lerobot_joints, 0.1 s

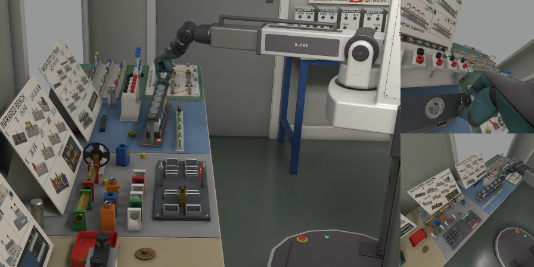R joints 4 88 156 -15 -55 28, 787 -78 116, -1 2 -100, 89 -45 -2, 4, tips 16 31 121, 16 67 123, 6 33 80, -8 30 73, -16 30 64. Torso joints 640. Base. Camera 61 2127 849, 23 -90 -38, -96 -26 3
{"j1.pos": 4.2, "j2.pos": 88.1, "j3.pos": 155.6, "j4.pos": -15.2, "j5.pos": -55.2, "j6.pos": 28.2, "grip.pos": 4, "thumb_x.pos": 15.7, "thumb_y.pos": 31.4, "thumb_z.pos": 121.1, "index_x.pos": 15.5, "index_y.pos": 66.5, "index_z.pos": 122.7, "middle_x.pos": 6.3, "middle_y.pos": 33.3, "middle_z.pos": 80.3, "ring_x.pos": -8.3, "ring_y.pos": 29.8, "ring_z.pos": 73.3, "little_x.pos": -16.2, "little_y.pos": 30.4, "little_z.pos": 63.7, "t1.pos": 639.5, "forward.pos": 0.0, "left.pos": 0.0, "turn_left.pos": 0.0}

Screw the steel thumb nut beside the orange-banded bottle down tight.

{"j1.pos": -0.4, "j2.pos": 88.2, "j3.pos": 186.9, "j4.pos": -32.4, "j5.pos": -70.5, "j6.pos": 64.7, "grip.pos": 0, "thumb_x.pos": 16.8, "thumb_y.pos": 39.7, "thumb_z.pos": 118.3, "index_x.pos": 17.1, "index_y.pos": 53.0, "index_z.pos": 119.8, "middle_x.pos": 7.3, "middle_y.pos": 32.3, "middle_z.pos": 76.3, "ring_x.pos": -8.3, "ring_y.pos": 28.8, "ring_z.pos": 69.3, "little_x.pos": -15.2, "little_y.pos": 30.4, "little_z.pos": 59.7, "t1.pos": 639.5, "forward.pos": -0.1, "left.pos": 0.0, "turn_left.pos": 0.0}
